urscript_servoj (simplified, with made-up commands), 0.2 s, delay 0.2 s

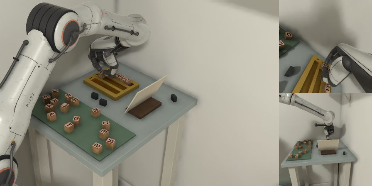R joints 0 40 75 32 69 -123, 749 158 35, 13 9 -99, 22 97 12, 4, tips 25 48 154, 26 83 157, 9 64 89, -14 60 80, -31 60 73. Torso joints 386. Camera -270 -539 769, 74 38 -55, 49 -87 6
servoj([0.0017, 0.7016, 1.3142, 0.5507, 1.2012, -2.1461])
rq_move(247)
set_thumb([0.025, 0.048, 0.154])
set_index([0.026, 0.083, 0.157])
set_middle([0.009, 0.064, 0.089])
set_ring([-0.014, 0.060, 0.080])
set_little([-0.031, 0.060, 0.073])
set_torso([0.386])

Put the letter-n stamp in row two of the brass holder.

servoj([0.0019, 0.7293, 1.2674, 0.5081, 1.2561, -2.1133])
rq_move(255)
set_thumb([0.025, 0.052, 0.152])
set_index([0.026, 0.079, 0.154])
set_ring([-0.014, 0.060, 0.079])
